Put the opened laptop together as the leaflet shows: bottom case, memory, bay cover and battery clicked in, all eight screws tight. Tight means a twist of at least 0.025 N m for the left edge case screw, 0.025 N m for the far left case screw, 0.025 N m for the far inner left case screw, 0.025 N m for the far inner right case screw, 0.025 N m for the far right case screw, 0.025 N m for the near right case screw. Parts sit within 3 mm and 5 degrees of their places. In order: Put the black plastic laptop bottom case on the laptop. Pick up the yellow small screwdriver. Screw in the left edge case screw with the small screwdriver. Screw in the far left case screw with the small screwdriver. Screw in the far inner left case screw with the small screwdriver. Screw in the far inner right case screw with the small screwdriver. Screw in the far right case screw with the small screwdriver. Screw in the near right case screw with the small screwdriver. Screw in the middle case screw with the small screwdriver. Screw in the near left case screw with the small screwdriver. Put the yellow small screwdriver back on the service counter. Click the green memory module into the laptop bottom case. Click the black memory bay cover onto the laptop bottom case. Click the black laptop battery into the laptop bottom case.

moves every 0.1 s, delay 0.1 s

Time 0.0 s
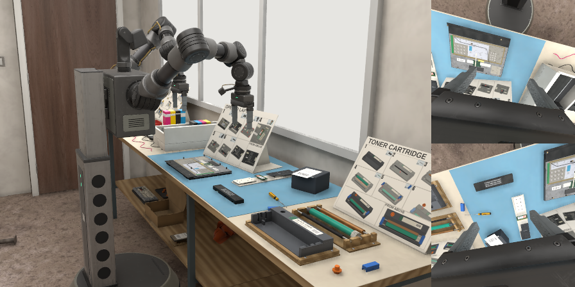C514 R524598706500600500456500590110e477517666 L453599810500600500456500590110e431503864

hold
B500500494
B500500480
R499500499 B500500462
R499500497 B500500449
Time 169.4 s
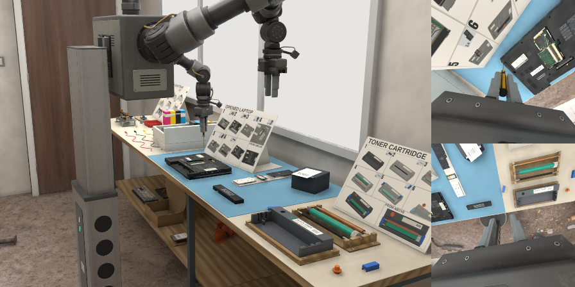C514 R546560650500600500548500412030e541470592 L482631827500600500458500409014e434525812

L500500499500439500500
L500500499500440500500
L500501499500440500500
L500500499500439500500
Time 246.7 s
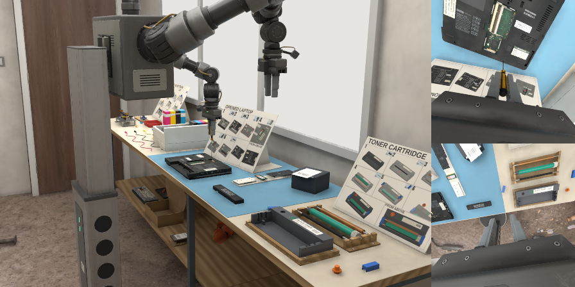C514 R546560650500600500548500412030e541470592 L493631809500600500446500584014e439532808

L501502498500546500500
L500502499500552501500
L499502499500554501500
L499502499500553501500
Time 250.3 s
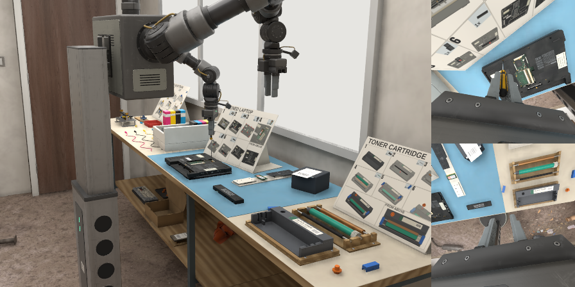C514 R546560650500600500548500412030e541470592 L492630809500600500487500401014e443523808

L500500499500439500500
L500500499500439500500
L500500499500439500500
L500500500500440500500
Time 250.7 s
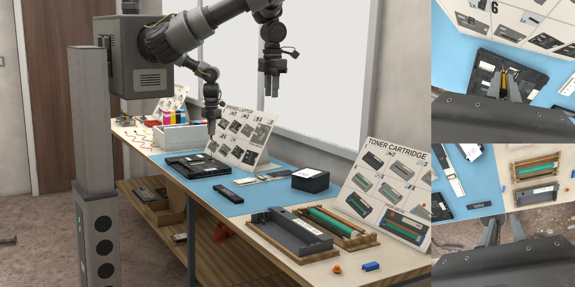C514 R546560650500600500548500412030e541470592 L492630808500600500566500425014e440529808

L501500500500439500500
L501500499500439500500e500508499
L501500499500439500500
L501500500500439500500
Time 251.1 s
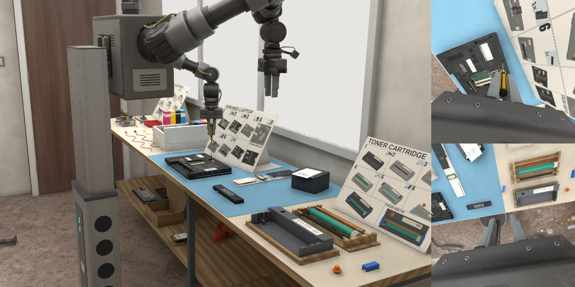C514 R546560650500600500548500412030e541470592 L493630808500600500600500500014e439533808

L500500500500438500500
L501500500500439500500
L500500500500440500500e498507499
L501500501500439500500
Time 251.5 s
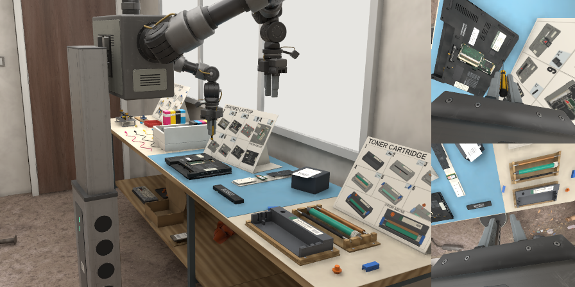C514 R546560650500600500548500412030e541470592 L493630808500600500565500576014e437538808

L501500501500439500500e499503499
L500500501500439500500
L500500500500439500500e498499500
L499501500500443500500
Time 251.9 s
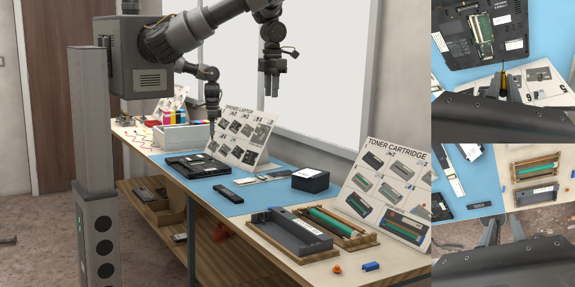C514 R546560650500600500548500412030e541470592 L493630809500600500485499599014e437540807

L500502501500463500500
L499504500500489500500
L500503500500521499500e501494502
L500503499500546499500
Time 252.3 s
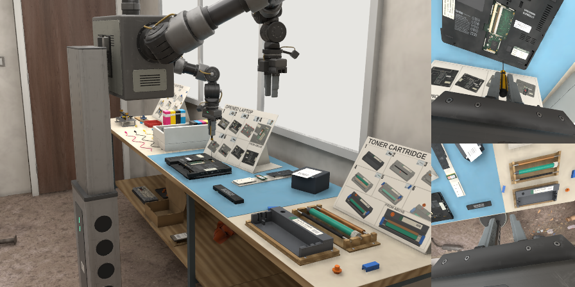C514 R546560650500600500548500412030e541470592 L493631809499600500448499585014e437541807

L501503499500559500500
L501503499500561500500
L500503500500562500500
L500502500500562500500
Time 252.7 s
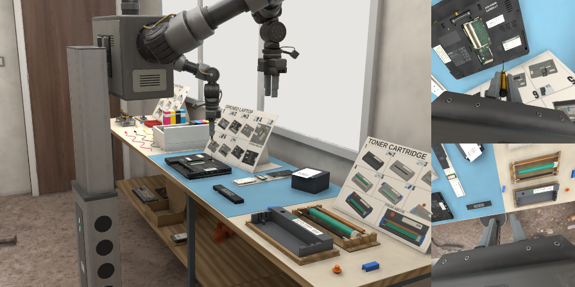C514 R546560650500600500548500412030e541470592 L493631808500600500525500597014e438537807

L499502500500562500500
L499503501500562500500
L499502499500562500500
L500503499500562500500
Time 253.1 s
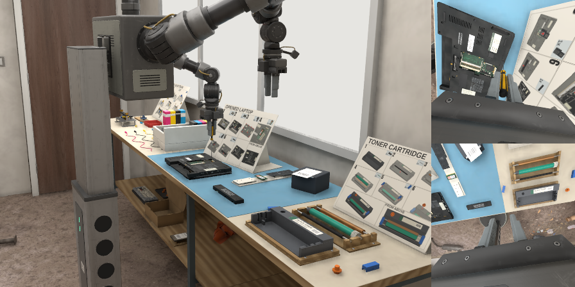C514 R546560650500600500548500412030e541470592 L493631808500600500589500545014e439533808

L499502499500562500500
L499502500499562500500
L498503500500561500500e507486499
L499503501500561500500
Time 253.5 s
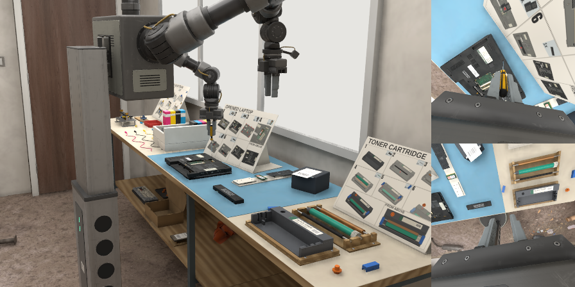C514 R546560650500600500548500412030e541470592 L493631808500600500592500461014e441529808

L498503501500561500500
L499503501500561500500
L499503501500561500500e504495499
L500503501500561501500e501501499
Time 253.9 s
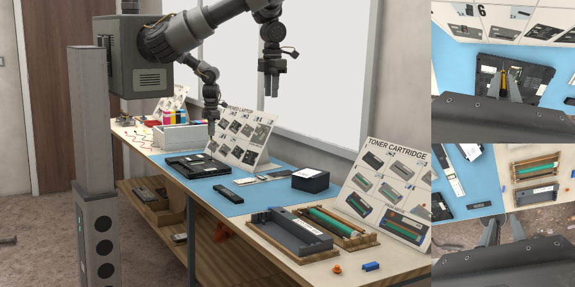C514 R546560650500600500548500412030e541470593 L492631808500600501531500405014e444523807

L500503501500561501500
L499503501500561500500e501500500
L499503501500561500500e499504501
L500503502499557500500
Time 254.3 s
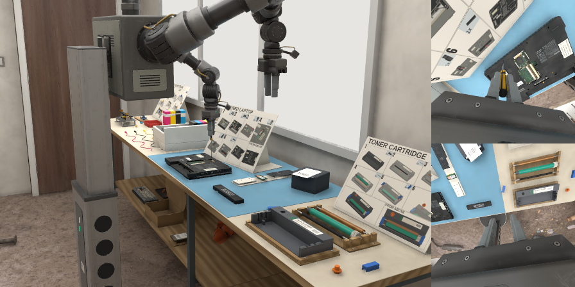C514 R546560650500600500548500412030e541470592 L492631808500600501449501414014e444522807

L501503501499538501500
hold
L500503499500503500500
hold
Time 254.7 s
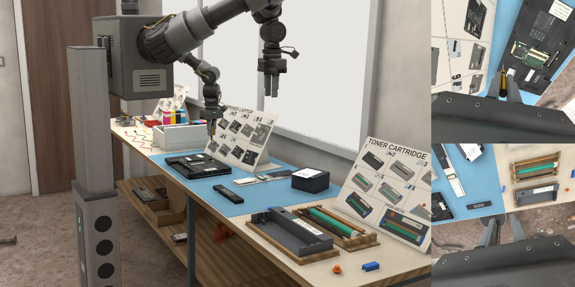C514 R546560650500600500548500412030e541470592 L492631809500600500417500444014e445522807

hold
hold
L499500500
L500498500500495501500
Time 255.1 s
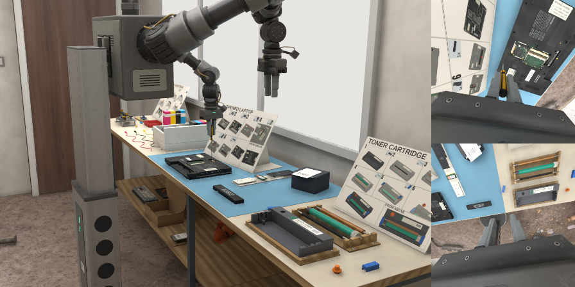C514 R546560650500600500548500412030e541470592 L492631809500600500416501445014e445522807

L500498500500475500500
L501498499500454500500
L500499499500442500500
L499499499500439500500
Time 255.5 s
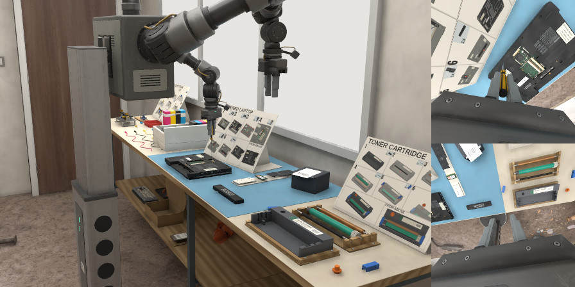C514 R546560650500600500548500412030e541470592 L492630808500600500446500416014e443523808

L500500500500439500500
L500500500500439500500
L500500500500440500500
L500500500500439500500
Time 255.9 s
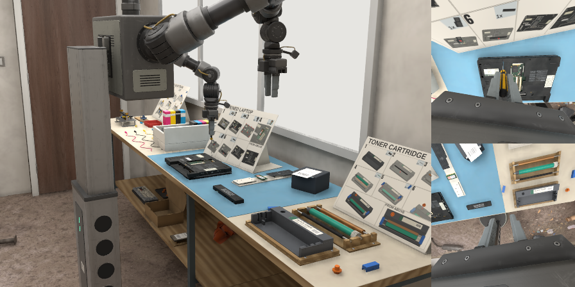C514 R546560650500600500548500412030e541470592 L492630808500600500529500404014e441529808

L501500499500439500500
L500500499500439500500
L501500500500439500500
L501500500500439500500
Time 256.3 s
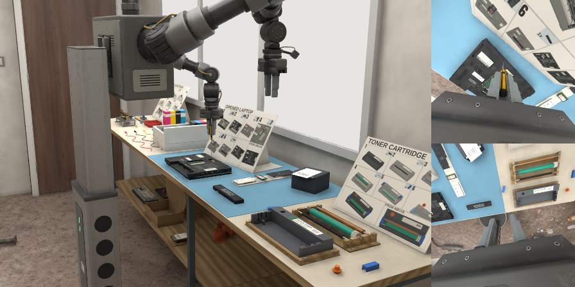C514 R546560650500600500548500412030e541470592 L492630808500600500591500459014e439534808

L500500500500439500500e498508499
L500500500500438500500
L501499500500438500500
L500500500500439500500
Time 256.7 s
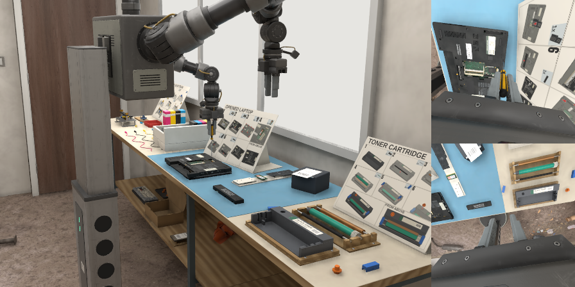C514 R546560650500600500548500412030e541470592 L493630808500600500590500543014e437538808

L501500500500440500500e501502499
L500501500500440500500
L501500500500439500500e501497500
L499501500500440500500
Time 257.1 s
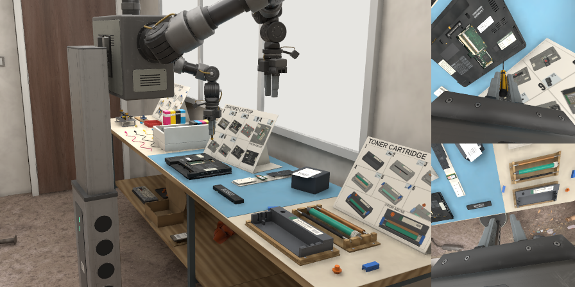C514 R546560650500600500548500412030e541470592 L493631808500600500527500596014e437540807

L501499501500439500500e500497500
L499501501499442500500
L500502500500462500500
L499504500500489500500
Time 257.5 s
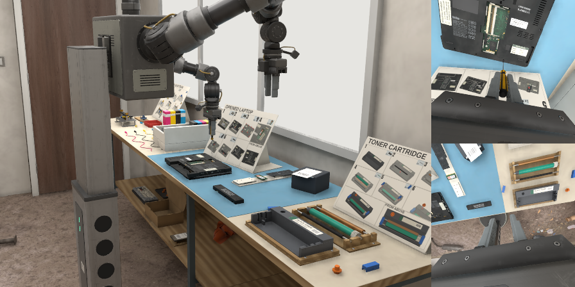C514 R546560650500600500548500412030e541470592 L493631809500600500449500586014e437540807

L501502500500521500500
L500501500500546500500
L500501499500559500500
L500501499500560500500e503487502
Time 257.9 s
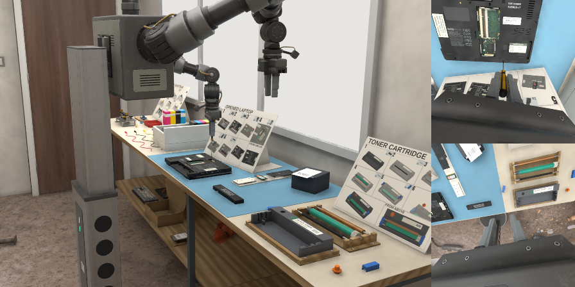C514 R546560650500600500548500412030e541470592 L493632808500600500484500599014e437540807

L499501499500560500500
L499501499500561500500
L499501500500561500500
L499501499501561500500
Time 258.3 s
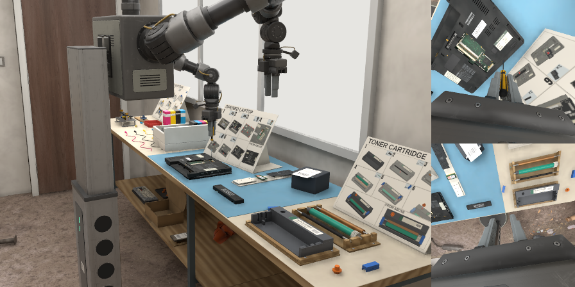C514 R546560650500600500548500412030e541470592 L493632808500600500563500578014e439535808

L499501499501561500500
L499501499501561500500
L500500500500561501500
L500500500500561501500
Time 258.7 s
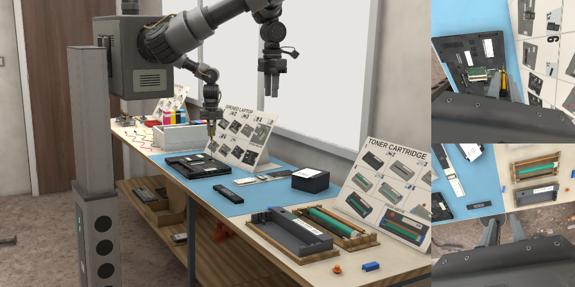C514 R546560650500600500548500412030e541470592 L492632808500600500600500503014e440531808

L499501501500561500500
L500501500500561500500
L500501500500561500500
L500501500500561500500e507485497
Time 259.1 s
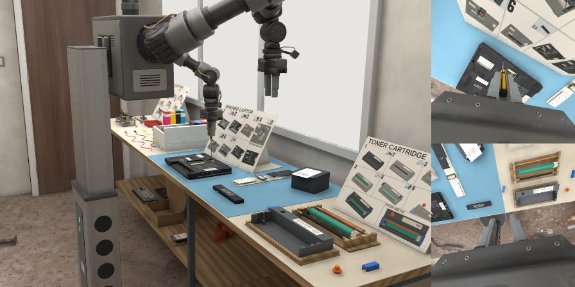C514 R546560650500600500548500412030e541470592 L492632808499600500568501427014e442527808

L500501501499561500500
L500501502499561500500e502494499
L500501500500562500500e498502501
L499501501500560499500
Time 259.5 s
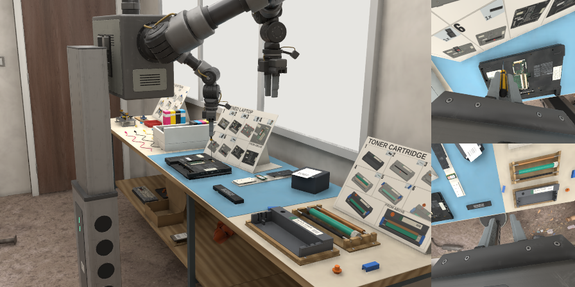C514 R546561650500600500548500412030e541470593 L492632809499600500488500401014e445523807

L501501501499560500500e498502500
L501501501499557500500
L501501500500537500500
L501501499500515500500
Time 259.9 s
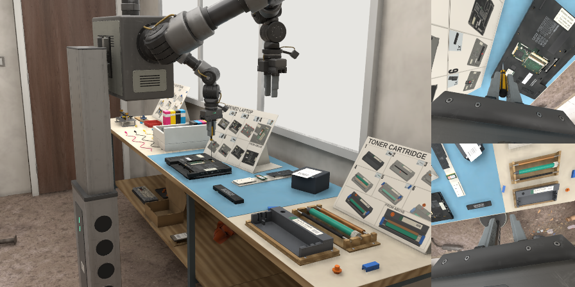C514 R546560650500600500548500412030e541470592 L492632809500600500421500439014e445523807

L500501499500503500500
hold
hold
L500498500
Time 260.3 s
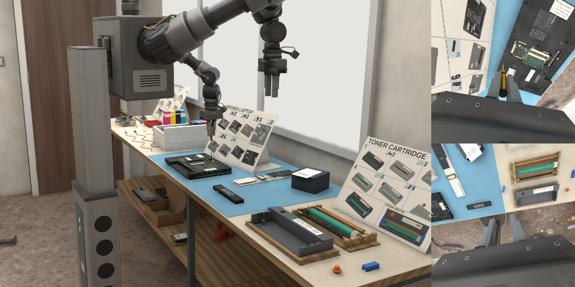C514 R546560650500600500548500412030e541470592 L492632809500600501417501445014e445522807

L500497500499496500500
L500497500499476500500
L500498499500454500500
L499499499500441500500
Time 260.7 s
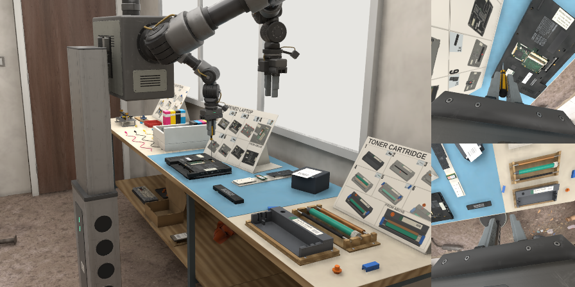C514 R546560650500600500548500412030e541470592 L492631809500600500430500429014e444522807

L499500500500439500500
L500500500500440500500
L500500499500439500500
L500500499500439500500
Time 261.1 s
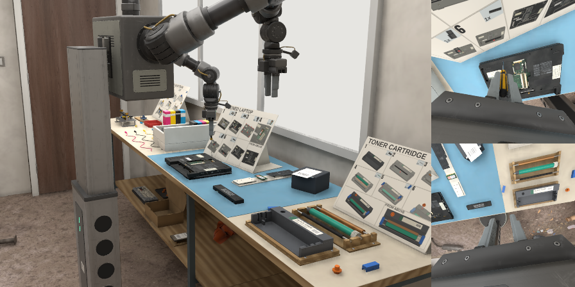C514 R546560650500600500548500412030e541470592 L492631808500600500508500400014e441528808

L500500499500439500500
L501499499500438500500
L501500499500438500500
L500500500500439500500e499507499
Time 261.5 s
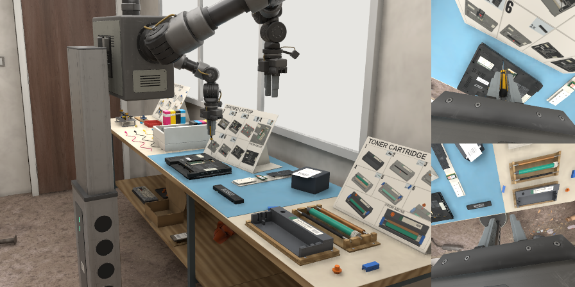C514 R546560650500600500548500412030e541470592 L492631808500600500581500441014e438533809

L500500500500440500500
L501500500500440500500
L501500499500440500500
L501500500500440500500
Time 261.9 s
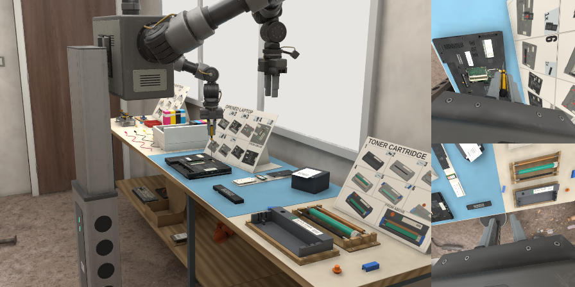C514 R546560650500600500548500412030e541470592 L493631808500600500598500522014e437536808

L501500500500439500500
L501500500500439500500e501503498
L500500500500439500500
L501500501500438500500e500497500
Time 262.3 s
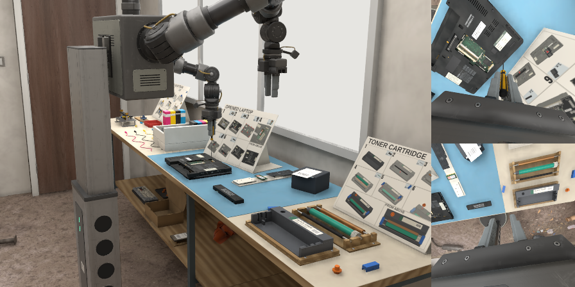C514 R546560650500600500548500412030e541470592 L493631808500600501548499588014e437540807

L499501501499439500500
L501500501500439500500e500498500
L499501501500443500500
L501501501500463500500
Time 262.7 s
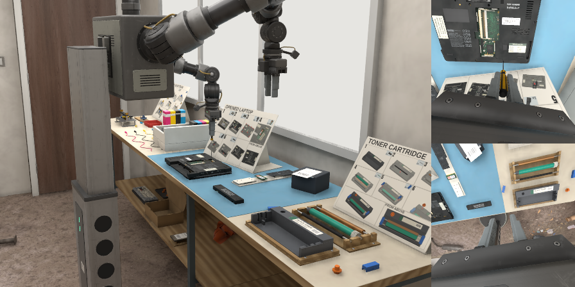C514 R546560650500600500548500412030e541470592 L493631809500600500465500594014e437540807

L499503500500489500500
L500503499500521500500
L500502499500545500500
L499501499500558500500e503489502
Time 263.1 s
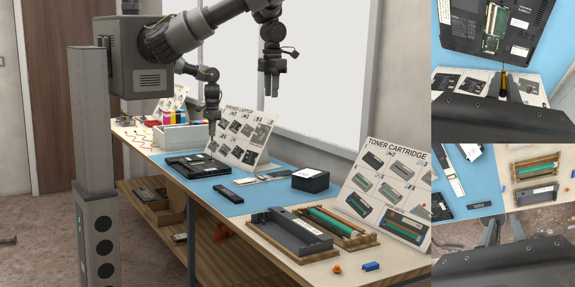C514 R546560650500600500548500412030e541470592 L493632809500600500463500593014e437541807

L499501499500562500500
L499501499500563500500
L500502499500561501500
L500501499500561501500
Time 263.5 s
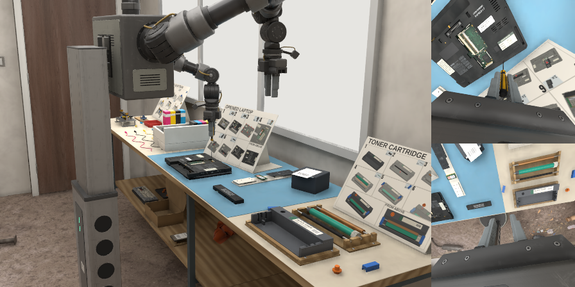C514 R546560650500600500548500412030e541470592 L493632808500600500545500589014e438537808

L499502500500561500500
L499502499500561500500
L499502500500560500500
L499502500500562500500
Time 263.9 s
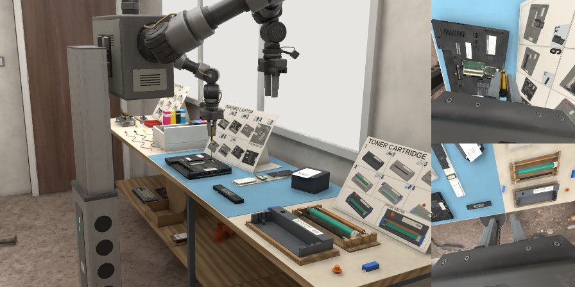C514 R546560650500600500548500412030e541470592 L493632808500600500597500525014e440533808

L499502500500562500500
L499502500500561500500e507485499
L499501500500561500500
L499501500500561500500
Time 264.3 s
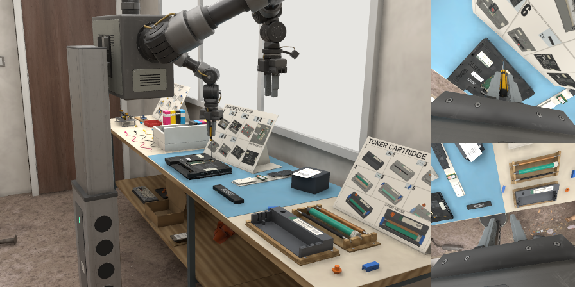C514 R546560650500600500548500412030e541470592 L492632808500600500582500443014e441528808

L500502501500562500500
L500502501500562500500
L500502501500561500500e503496499
L500502501500561500500e501500500
